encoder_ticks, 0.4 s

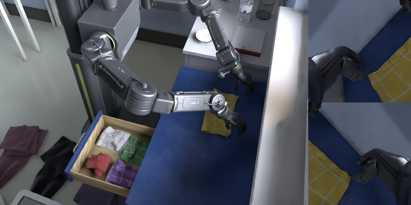R joints 96 39 -117 81 64 -37 54, 659 -205 167, 5 1 -100, 99 14 5, 29, tips 13 18 104, 18 60 106, 4 61 105, -11 60 102, -23 62 92. L joints 92 12 -113 70 60 -48 69, 661 6 166, 5 -1 -100, -99 14 -5, 29, tips 13 -18 104, 18 -60 106, 4 -60 106, -10 -61 102, -23 -62 91. Torso joints 565. Base. Camera 606 -992 1217, -23 60 -77, 95 32 -3
3137,2491,716,2973,2779,1630,2658,29,13,18,104,18,60,106,4,61,105,-11,60,102,-23,62,92,3095,2181,768,2840,2735,1501,2835,29,13,-18,104,18,-60,106,4,-60,106,-10,-61,102,-23,-62,91,565,0,0,2048

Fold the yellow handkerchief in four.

3142,2491,718,2981,2797,1637,2627,28,13,19,104,18,59,106,4,60,105,-11,59,102,-24,62,92,3103,2201,768,2865,2729,1501,2838,29,13,-19,104,18,-60,106,4,-61,105,-10,-61,102,-23,-62,91,565,0,0,2048
